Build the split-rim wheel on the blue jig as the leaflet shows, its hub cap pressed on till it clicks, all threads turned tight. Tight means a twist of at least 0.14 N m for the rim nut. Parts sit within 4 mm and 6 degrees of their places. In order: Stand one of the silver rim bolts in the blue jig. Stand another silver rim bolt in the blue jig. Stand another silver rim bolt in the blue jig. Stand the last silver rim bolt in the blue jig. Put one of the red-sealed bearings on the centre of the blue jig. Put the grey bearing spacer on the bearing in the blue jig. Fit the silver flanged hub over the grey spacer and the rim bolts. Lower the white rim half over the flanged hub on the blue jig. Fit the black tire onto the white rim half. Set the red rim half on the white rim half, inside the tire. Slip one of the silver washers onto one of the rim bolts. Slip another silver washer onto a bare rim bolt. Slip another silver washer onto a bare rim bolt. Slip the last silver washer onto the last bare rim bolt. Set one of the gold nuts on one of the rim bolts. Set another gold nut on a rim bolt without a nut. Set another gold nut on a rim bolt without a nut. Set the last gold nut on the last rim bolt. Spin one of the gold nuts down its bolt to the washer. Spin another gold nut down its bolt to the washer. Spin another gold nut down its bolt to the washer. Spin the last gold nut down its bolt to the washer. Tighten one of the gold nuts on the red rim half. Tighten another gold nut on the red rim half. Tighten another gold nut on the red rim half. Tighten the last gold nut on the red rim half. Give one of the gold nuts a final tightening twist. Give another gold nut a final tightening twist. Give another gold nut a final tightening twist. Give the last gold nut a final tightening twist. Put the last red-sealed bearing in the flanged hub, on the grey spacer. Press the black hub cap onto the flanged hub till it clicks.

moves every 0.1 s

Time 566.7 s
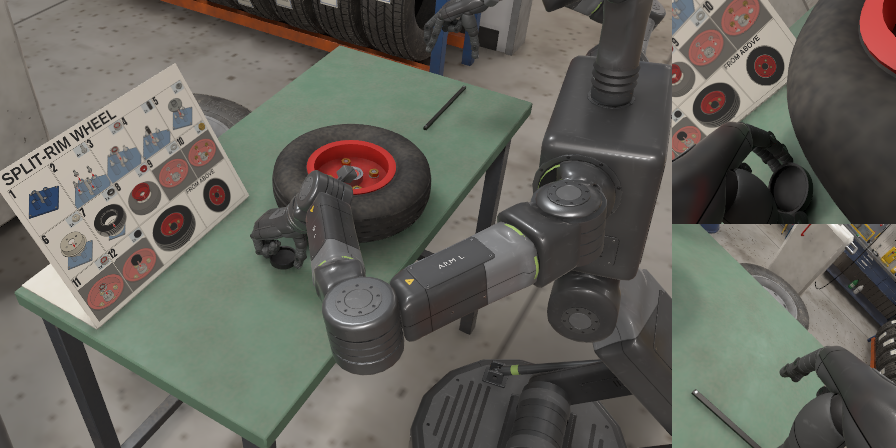C542 R563696612500600500408500538090t515493624i524597627m506600625r490541566l479539560e659676608 L474734485500600500585500447047t515486625i524424626m506423625r490460566l479461559e507677393

Lt501484498i499506499r500500497l501499497
Lt501484497i499508499m500508498r500500497
Lr500500497l500500498
Lr500500497l500500498
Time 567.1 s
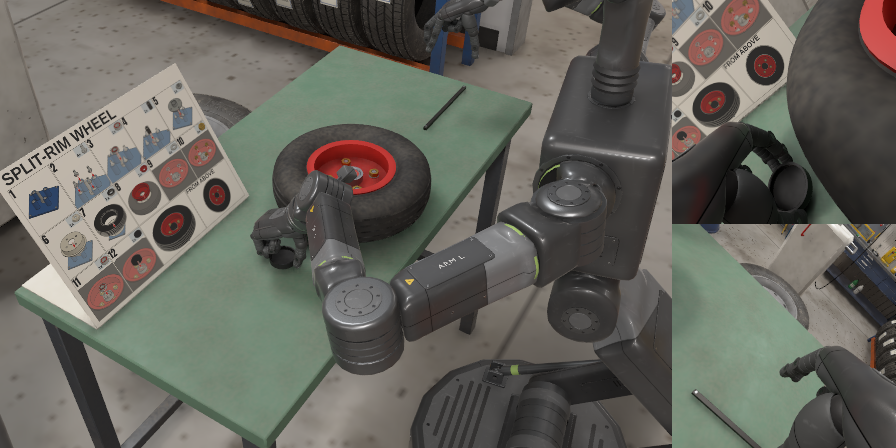C542 R563696612500600500408500538090t515493624i524597627m506600625r490541566l479539560e659676608 L474734485500600500585500447045t515484624i524424625m506423625r490460561l479461555e507677393

Lt501485498r500500497l500500498
hold
Lr500499497l500499498
hold
L499500499
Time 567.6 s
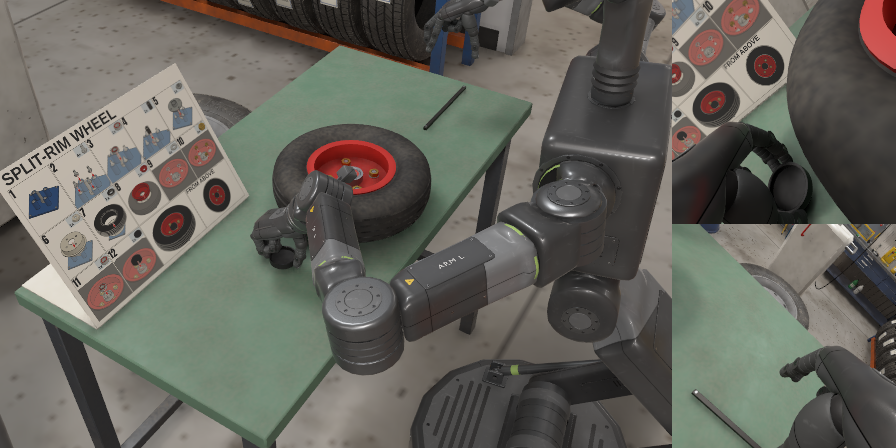C542 R563696612500600500408500538090t515493624i524597627m506600625r490541566l479539560e659676608 L474734485500600500585500447045t515484624i524424625m506424625r490459557l478459552e507677393

Lr499499499l500499499
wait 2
L500497499r500499499
L500492499
L500486499
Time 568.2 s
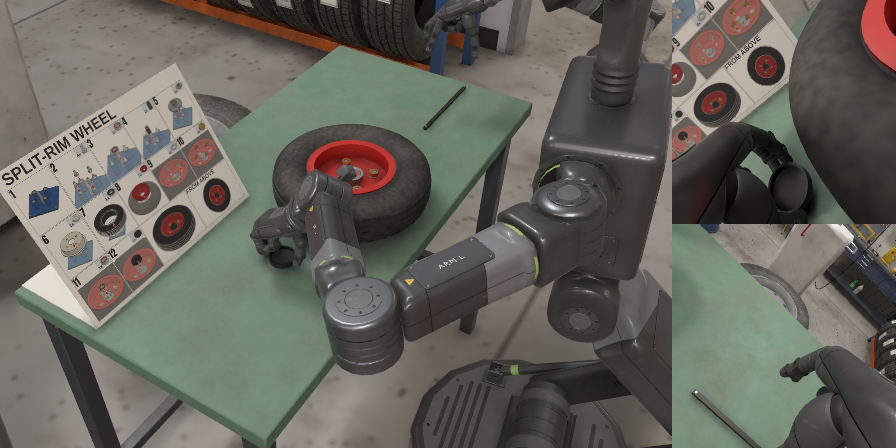C542 R563696612500600500408500538090t515493624i524597627m506600625r490541566l479539560e659676608 L473733484500600500585500447045t515484624i524424625m506424625r490458556l478459551e507677393

L500483499
L500488499
hold
hold
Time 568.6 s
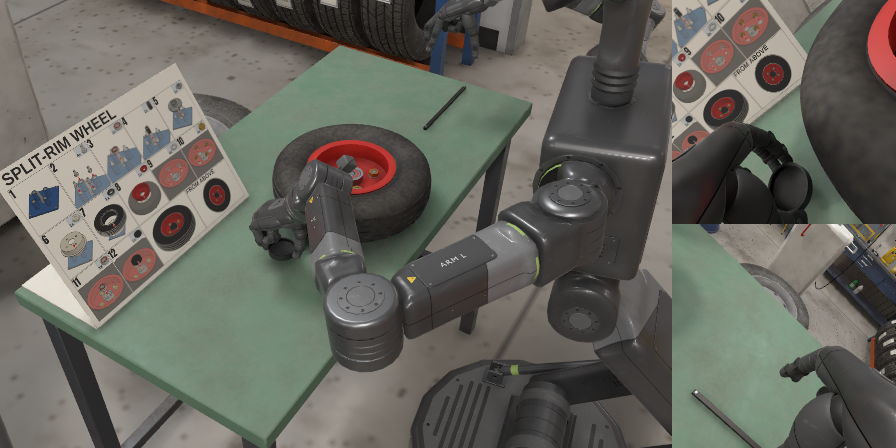C542 R563696612500600500408500538090t515493624i524597627m506600625r490541566l479539560e659676608 L473728484500600500585500447045t515484624i524424625m506424625r490457556l478459551e507675393

hold
R492498489497501499500t500501501i500504499 L500489499
R484496478493503498500t500506501i500505499m500498500r500500499l500500499 L500479499501500500500
R476495468490505498500t500502500 L499476497504500500500
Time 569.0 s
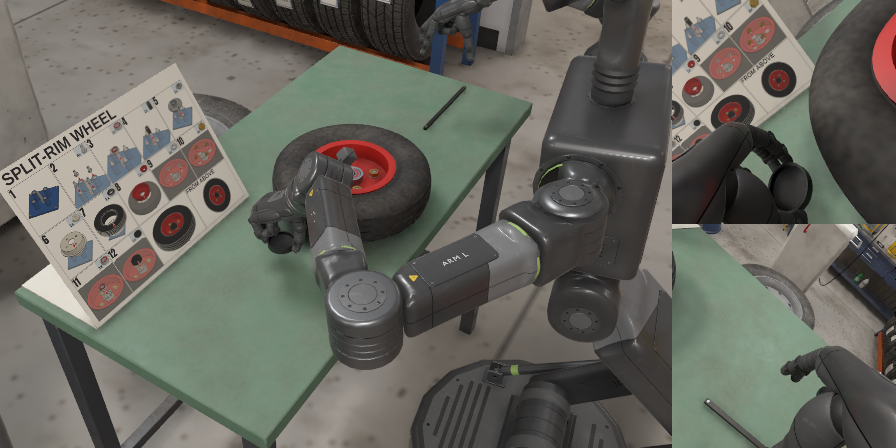C542 R559695606502600493409504541088t515497625i524601626m506599625r490541566l479539559e656672610 L473723484500600501585501447045t515484624i524424625m506424625r490457556l478459551e507673392

R472494462488506497500t500501499i500499499m500498500 L499481495507501499500
R469494457487506497500 L499483494513501499500
R469493457486506497500t500501500i500497500m500498500r500500501 L499485492517501499500
R469494457486506497500t500505501i500499500m500497500r500499500 L500486491519501499500
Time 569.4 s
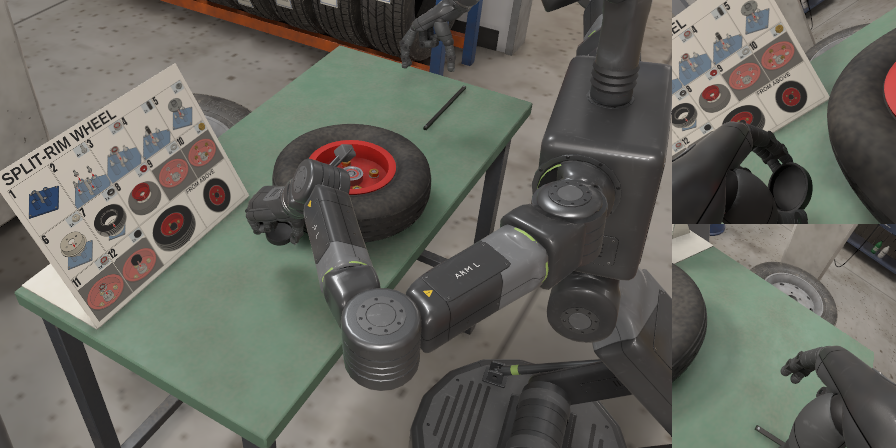C542 R546693588505596474413517547086t515497624i524598626m506597625r490540566l479539559e641660614 L473716483501598520584510447045t515484624i524424625m506424625r490457556l478459551e512673384

R470494458486506497500t500501500i500498500m500498500l500500501 L500486491519501499500
R470494458487506497500t500503500i500499500l500501500e459474500 L500486492518501498500
R470494458486506497500t500507500i500497500m500497500r500501498l500501499 L499486492518501498500
R470494458486506497500t500501500i501500500m500499500r500501500l501500500 L499486492519501499500
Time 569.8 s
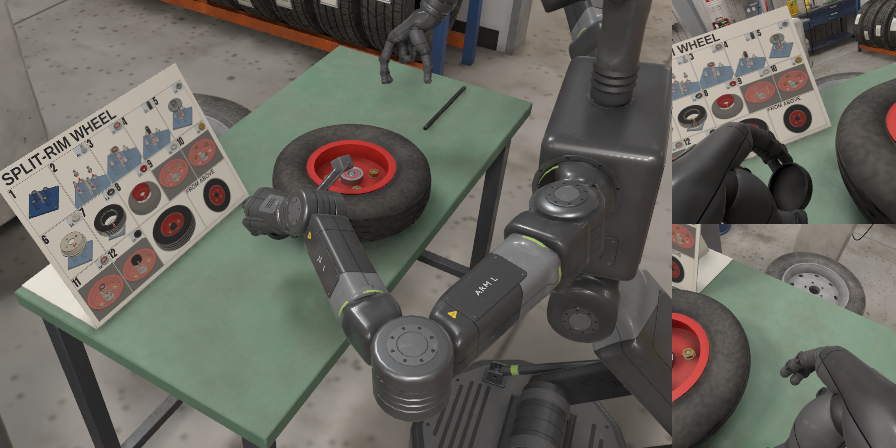C542 R535691572507590458418529549079t515501625i523596626m506595625r490540565l478539559e623650615 L473711481504591542584520450045t515484624i524424625m506424625r490457556l478459551e521674374

R471495459486506497500t500504500i500497500m500496500l501500500 L500486492519501499500
R470495459487506497500t500497500i500498500m500499500l500500501e461484492 L500487492519501499500
R470495458486506497500t500498500r500500501 L500487492519501499500
R471495459486506497500i500499500 L500487493518502499500
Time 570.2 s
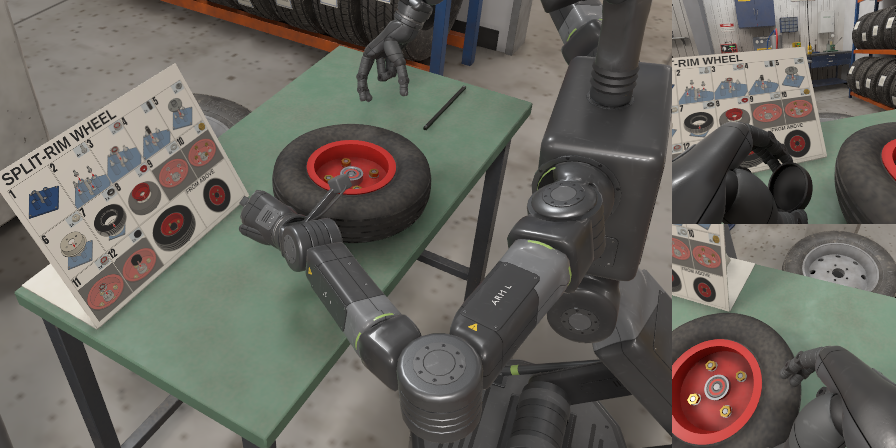C542 R521688551506578438425545549077t515501625i524593626m506593625r490540566l478539560e606643612 L473704478506574567584533456045t515484624i524424625m506424625r490457556l478459551e528674368

R472495460487506498500t500501500i500498500m500499500 L501487493518502499500
R476495466489505498500t500504500i500499500m500497500 L500489495516501499500
R481496472491504498500t500500499i500499500m500499500e476496490 L500491496513500499500t500485498i500508499
R483497475491504499500t500504500i500497500m500497500r500500499l501500499e480495490 L500492497511500499500
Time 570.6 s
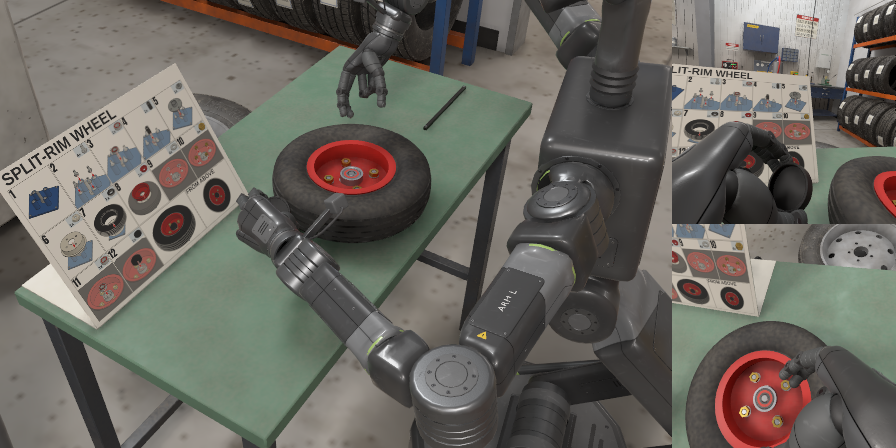C542 R510687537505568427430554546074t515503624i524592626m506591625r490540566l478539560e593642607 L472700476508558581584541463045t514484624i524424625m507424625r490457556l478459551e533675365

R483497475491504499500t500509500i500494500m500495499r500500497l501500497e478498489 L501492497511501499500
R483497474491504498500t500499500i500499500m501500500r500499500l500499500 L501491497512501499500
R482496473491504498500t500498500i500501500m500501500r500500501 L501491497513501499500
R479496469490505498500t500496500 L501489496514501500500
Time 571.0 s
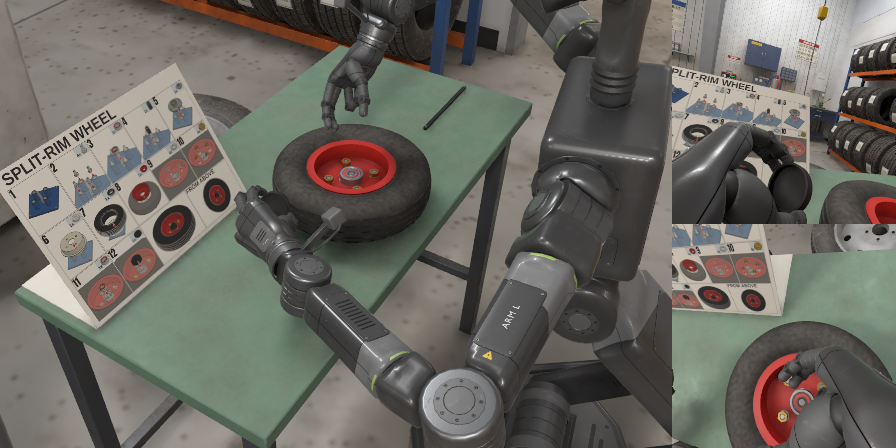C542 R502685525502558418434562543070t515505625i524590626m506590625r490540566l479539559e583642602 L472696475509543590584545470045t514484624i525424625m507424625r490457556l478459551e536684364

R475496463488506497500m500499500 L501488495517501499500
R472496459487506497500t500503500i500499500l500501500e469503479 L500487494518501499500
R471495458486506497500t500508500i500497500m500496500r500500498l501501498e467504475 L500487494519501499500
R471495459486506497500t500501500i500499500m500499500r499500500l501500500 L500487495519501499500e513550519
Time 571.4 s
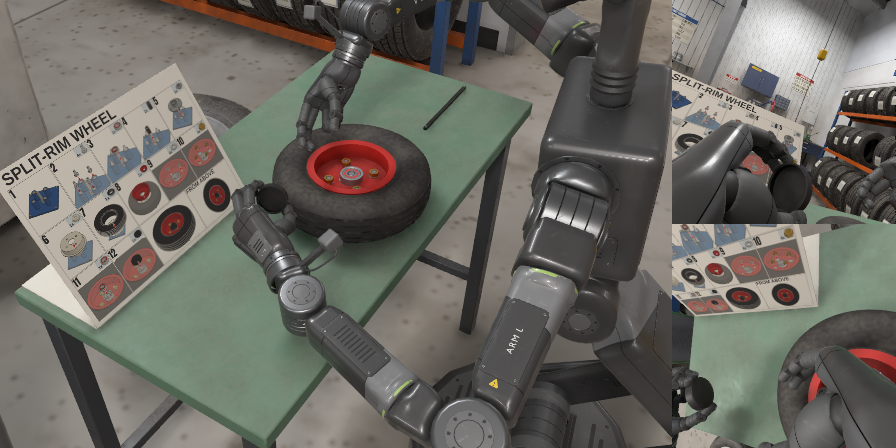C542 R490683507497541409441573535064t515509625i524588626m506587625r490540565l479539559e570643593 L472690472511518598584551481045t514484624i525424625m507424625r490457556l478459551e541701367

R472496459486507497500t500506500i500496500m500495500r500500499l500500499 L501488495519501499500t502484498i499507499e513551524
R473495459487507498500t500498500i500499500m500501500r500500501l500500501 L501487496518501499500e512547528
R474495460487506498500m500501500 L501487496518501499500e511542531
R477495466489505498500m500501500 L501489497516501499500e509535529
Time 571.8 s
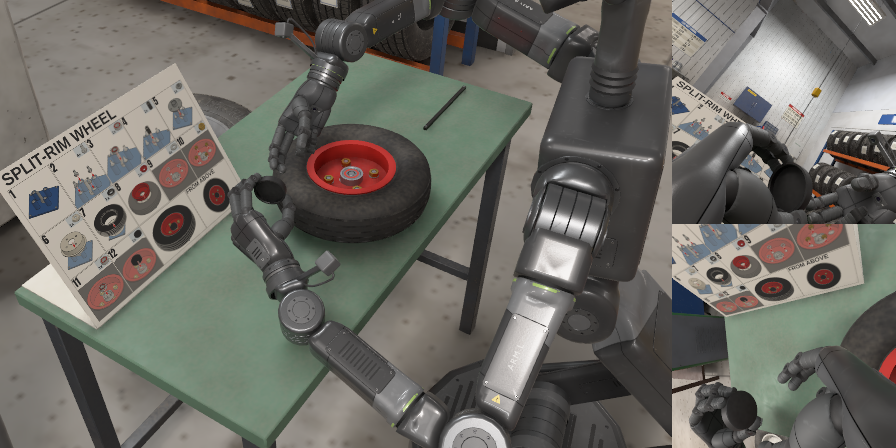C542 R478681489490524403447581525064t515508625i524587626m506587625r490540566l479539559e558647582 L471685470512492599585552494045t514484624i524424625m507424625r490457556l478459551e546721378

R483497474491504498500 L501492498512501499500e507526525
R490497485494503499500 L501494499508501500500e504515516
R497498494 Le501507507
Lt503484498
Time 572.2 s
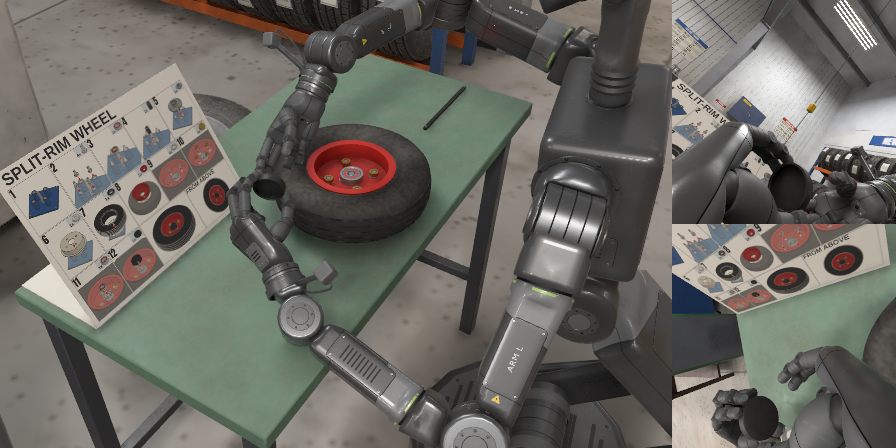C542 R474680484488517402449583521064t515507625i524587626m506586625r490540566l479539559e553650576 L471683469513482598585552498045t514484624i524424625m507424625r490457556l478459551e548728385

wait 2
R501499501
hold
L502498502
L503497503
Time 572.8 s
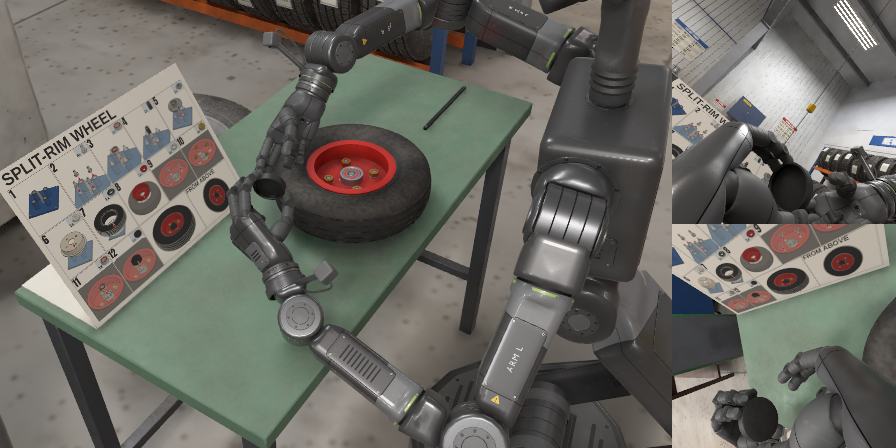C542 R473680484487518402449583522064t515507625i524587626m506586625r490540566l479539559e553650576 L471683470513482598585552498045t516484625i524424626m507424625r490457556l478459551e548728385

hold
hold
hold
R501500491500501500500
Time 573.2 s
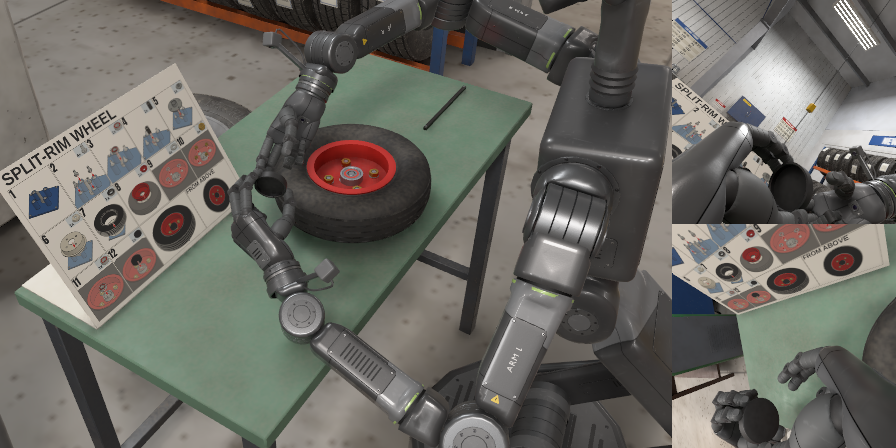C542 R473680484487518402449583522064t515507625i524587626m506586625r490540566l479539559e553650576 L472682470513482598585552498045t516484625i524424626m507424625r490457556l478459551e548728385

R500501482
R500501478500501501500
R500501481
R500501487
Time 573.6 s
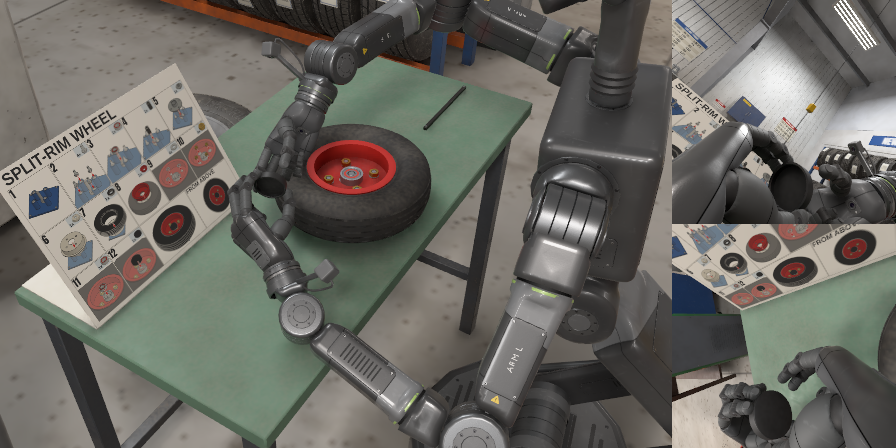C542 R473681476486517403449583522064t515507625i524587626m506586625r490540566l479539559e551648571 L472682470513482598585552498045t516484625i524424626m507424625r490457556l478459551e548728385

R500501492
R501500496 Lt500484498m499508499
hold
hold
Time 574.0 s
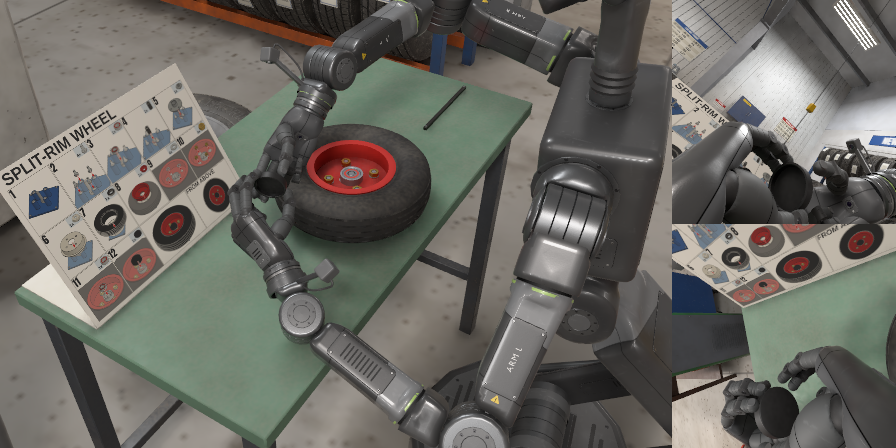C542 R472682473486518403449583522064t515507625i524587626m506586625r490540566l479539559e550648569 L472682470513482598585552498045t515484625i524424626m506424626r490457556l478459551e548728385

Rt500502500i500498500m500497500
Rt500504500i500496500m500495500
Ri500496500m500495500
Rt500504500i500496500m500495500
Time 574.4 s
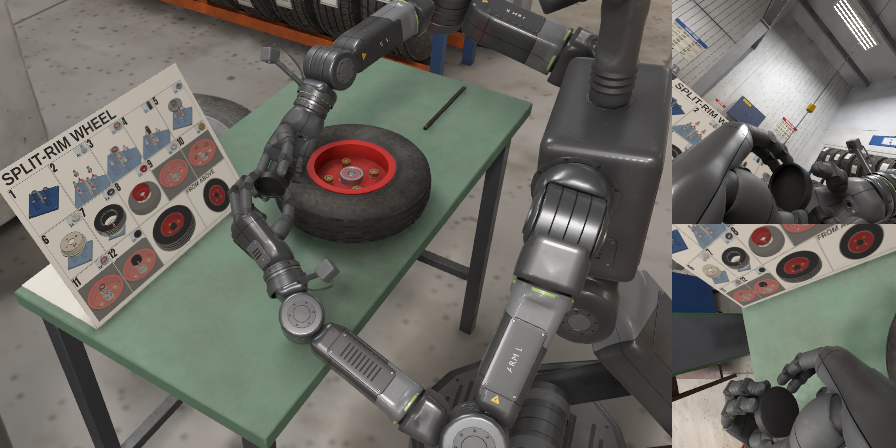C542 R472682473486518403449583522057t515510625i524583626m506582625r490540566l479539559e550648569 L472682470513482598585552498045t515484625i524424626m506424626r490457556l478459551e548728385

Rt500504500i500495500m500495500
Rt500504500i500495500m500495500
Rt500504500i500495500m500495500
Rt500504500i500495500m500501500
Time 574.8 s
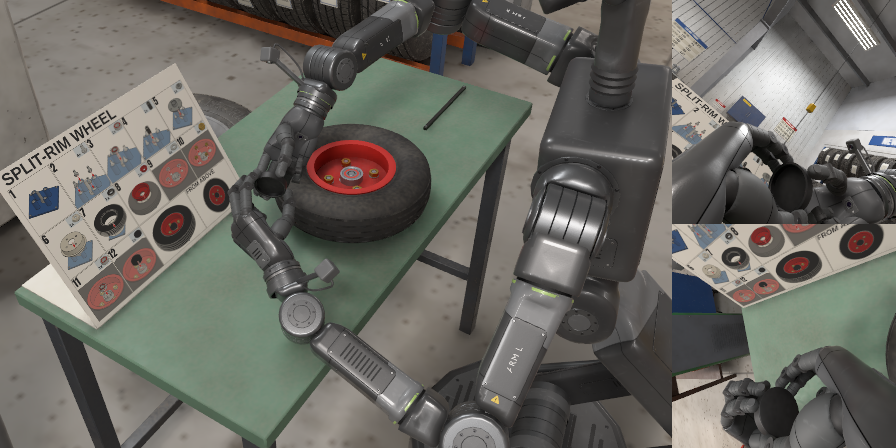C542 R472682473486518403449583522048t515514625i524577626m506577626r490540566l479539559e550648569 L472682470513482598585552498045t515484625i524424626m506424626r490457556l478459551e548728385

Rt500500499i500499500m500499500
Rt500505499i500498499m500496499
Rt501511499i499495499m500493499r500500497l500500497
Rt501515498i499492499m500492498l501500497
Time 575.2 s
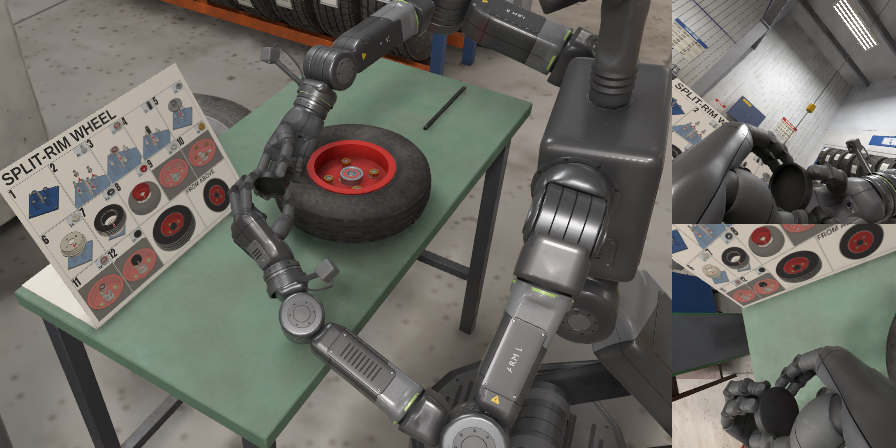C542 R472682473486518403449583522046t515516624i524577625m506577625r490540564l479539558e550648569 L472682470513482598585552498045t515484625i524424626m506424626r490457556l478459551e548728385

Rr500500497
Rt501514498i499492499m500491498r500500497l501501498
Rl500500498
Rr500500497l500500498
Rr500500497l500500498
hold
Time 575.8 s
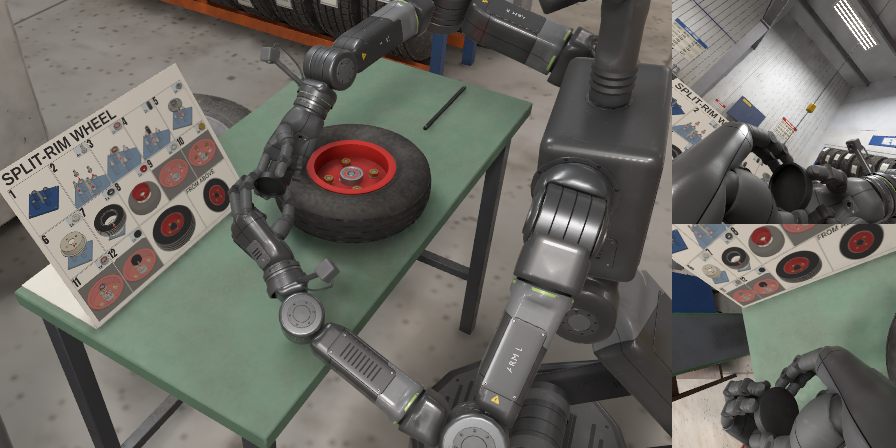C542 R472682473486518403449583522045t515516624i523576625m507577625r490540560l479540554e550648569 L472682470513482598585552498045t515484625i524424626m506424626r490457556l478459551e548728385

Rr500501498l500501498
hold
R503498501
R503498502t500514498r499501499l500501499
hold
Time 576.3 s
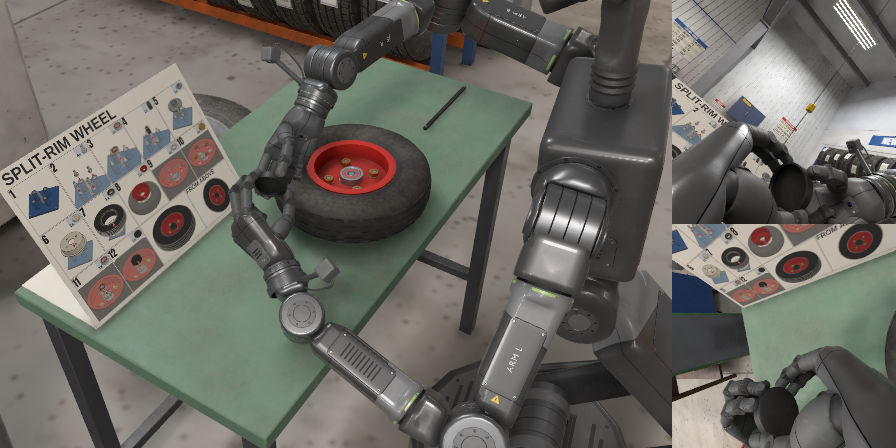C542 R473682474486518403449583522045t516516624i523576625m507577625r490541557l478541552e550648569 L472682470513482598585553498045t515485625i524424626m506424626r490457556l478459551e548728385

hold
Rr500501499
hold
Lt500491499i499504500m500504499
Lt500499500i500501500m500501500
Lt500501500i500499500m500499500e502502503
Lt500501500i500498500m500498500
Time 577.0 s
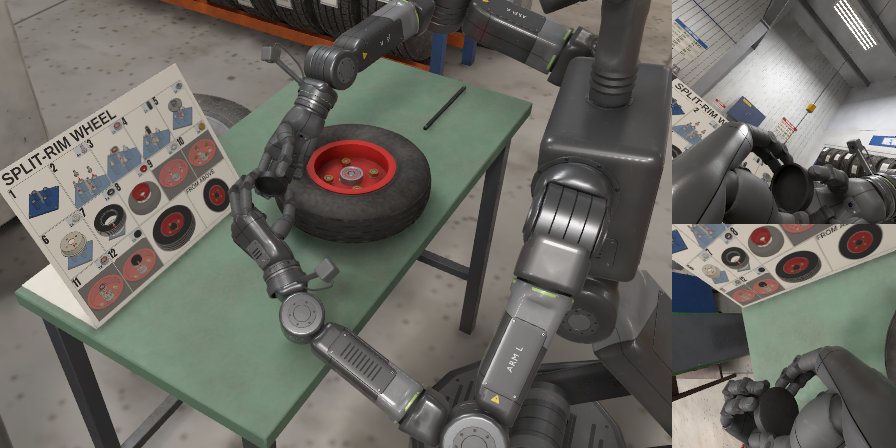C542 R473682474486517403449583522045t515516624i523576625m507577625r490542556l478541551e550648569 L472682470513482598585553498049t515487625i524423626m506423626r490457556l478459551e548729385

Lt500501500i500498500m500497500
Lt500502500i500497500m500497500
Lt500507500i500493500m500492500r500502502l500501502
Li500492499m500492499r500502506l500501503
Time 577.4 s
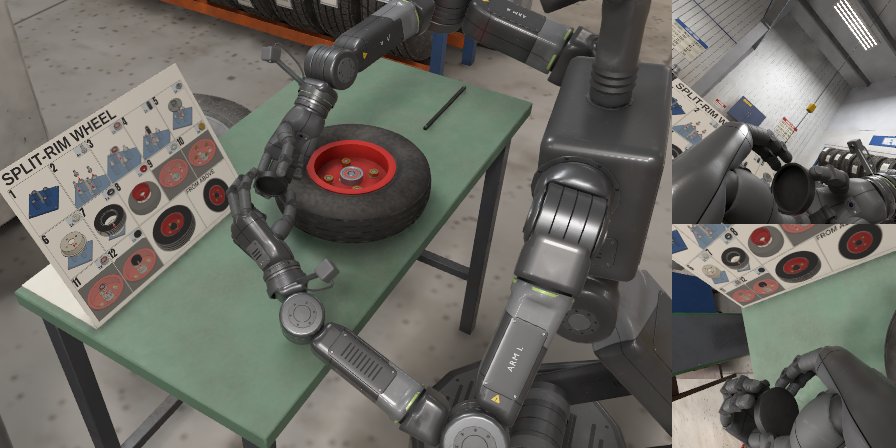C542 R473682474486518403449583522045t515516624i523576625m507576625r490542556l478541551e550648569 L472682470513482598585552498059t515491625i524417626m506417626r490459557l478459552e548729386

Lt500504499r500500505l501503504
Li499498500r500500503l501501505
Lr500500502
Lr500500502l500499503
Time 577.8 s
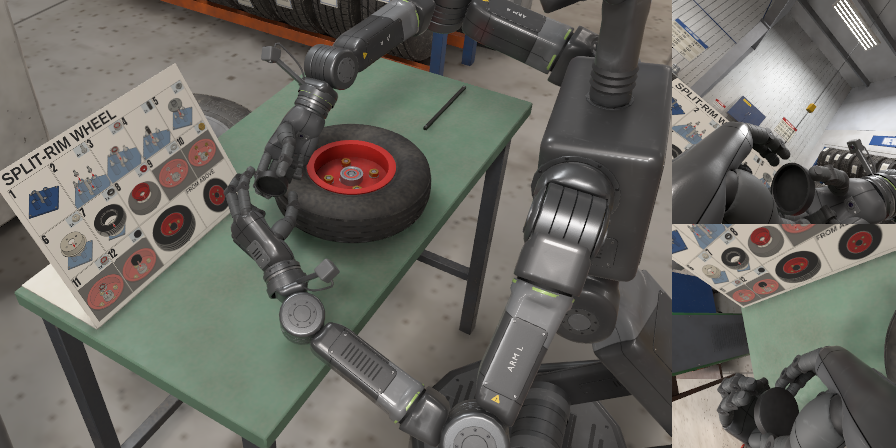C542 R473682474486518403449583522045t515516624i523576625m507576625r490542556l478541551e550648569 L472682470513482598585552498065t515494624i524414625m506413625r490459562l479461557e548729386

Lt500499500m500501500r500500502l500500502e501503503
Lr500500502
Lr500500502
hold
Lr500501501
L501499499r500501501
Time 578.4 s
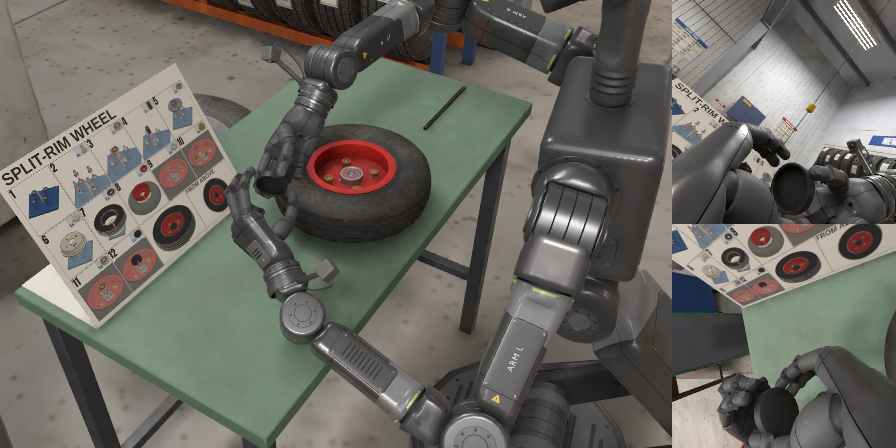C542 R473682474486518403449583522045t515516624i523576625m507576625r490542556l478541551e550648569 L472682470513482598585552498064t515493624i523414626m506414625r490459565l478461559e549730387

R503498506 L500501488e505503500
R504497512 L498503475e510506501
R505497515502499500500 L499504470497500500500e512503497
R507498515506498501500 L501503472495499500500e510498491
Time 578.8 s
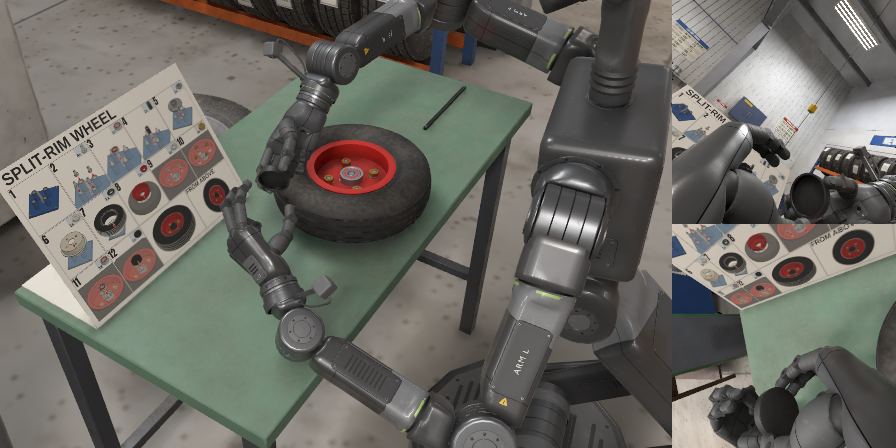C542 R474681478486518403449583523045t515516624i523576625m507576625r490542556l478541551e552648572 L471684461513484598585552497064t515493624i523414626m506414625r490460566l478461559e552731386

R510501517510496501500 L503502476489499500500e508489482
R513503519514494502500 L504500481484498500500e505481475
R514503520516494502500 L505497485482498500500e504474471
R514504520517494502500 L506498486481498500500e504469468
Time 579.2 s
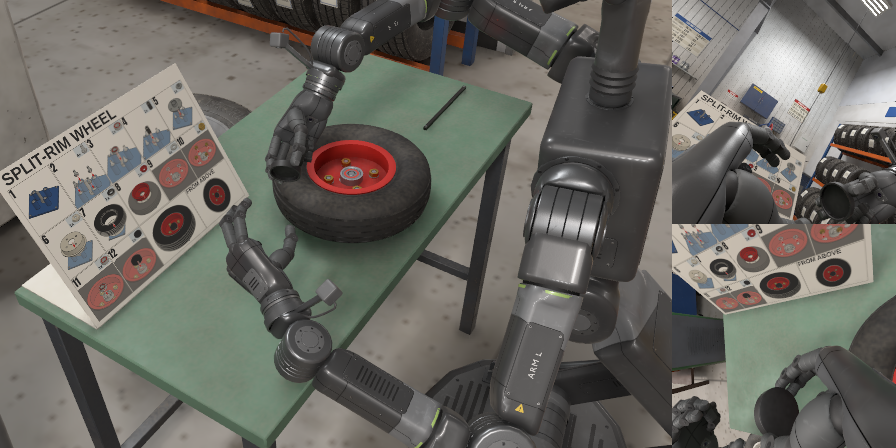C542 R478683485492536407445576534045t515516624i523576625m507576625r490542556l478542551e555643575 L472685453510503599586551489064t515493624i523414626m506414625r490460566l478461559e555724377

R514503520517494502500 L506498486481498500500e505464467
R514503520517493502500 L506498486481498500500
R514503519517493502500 L506498486481497500500
R514505519517494502500 L507498487481498500500
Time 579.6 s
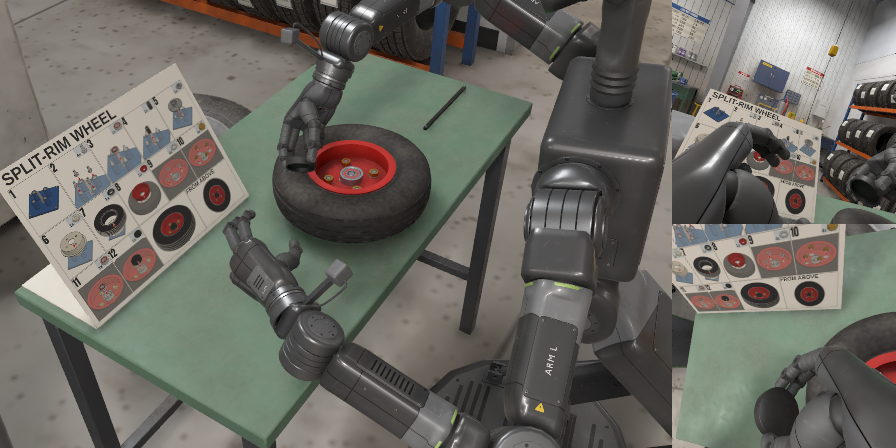C542 R484686494499557418439565546045t515516624i523576625m507576625r490542556l478542551e558636576 L474686446507531595586546479064t515493624i523414626m506414625r490460566l478461559e557708364

R515504518516494503500 L506498488481498500500
R514504519516494503500 L506498488481498500500
R514504519516494502500 L506499488482498500500
R514505519517494502500 L506499488481498500500
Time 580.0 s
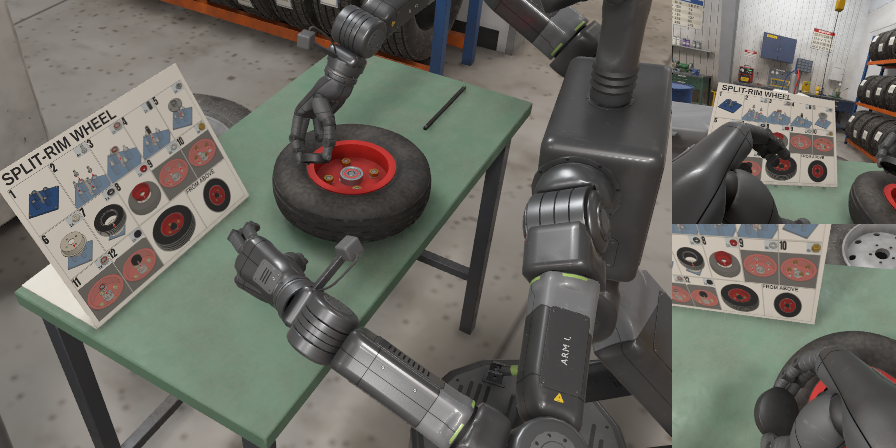C542 R490689502503575434433551554045t515516624i523576625m507576625r490542556l478542551e562631576 L476687440504555583587539470064t515493624i523414626m506414625r490460566l478461559e559695357

R514504518517494502500e508483495 L506499488481498500500
R514505518517494502500e508483494 L506499488481498500500
R515505518516493502500e508485495 L506499488481498499500
R515506519517493502500 L506499488481498499500
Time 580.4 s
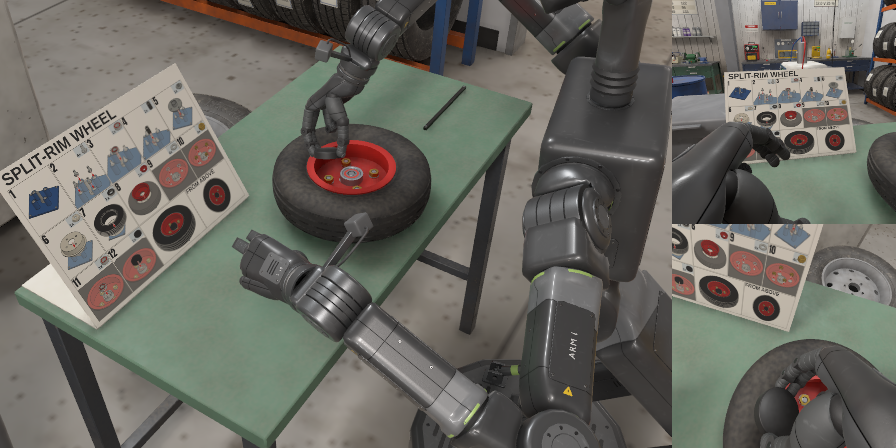C542 R496692510506589454426535558045t515516624i523576625m507576625r490542556l478542551e565624575 L478688434502575566589529464064t515493624i523414626m506414625r490460566l478461559e559689355

R514505519517494502500 L506499488481498500500
R514505518516494502500 L506500489481498500500
R514506517516494502500 L505500488480497500500
R514507517517494502500 L505500488480497500500
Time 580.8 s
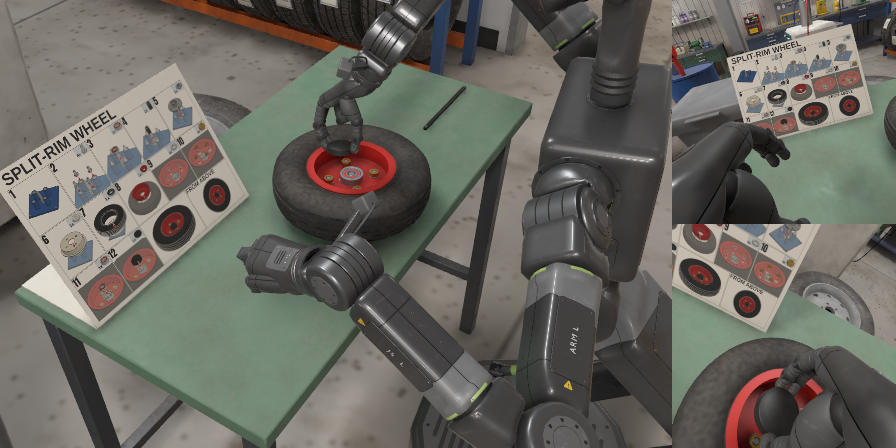C542 R501695519506597477420519557045t515516624i523576625m507576625r490542556l478541551e569619573 L480689428500590543590518461064t515493624i523414626m506414625r490460566l478461559e557685355

R512510515516494502500e500495493 L506500489481498500500
R510513512515495502500e495503497 L506501489481498499500
R508520509509497501500e491509500 L505501489481498500500
R506526508e491512502 L504500490482498500500
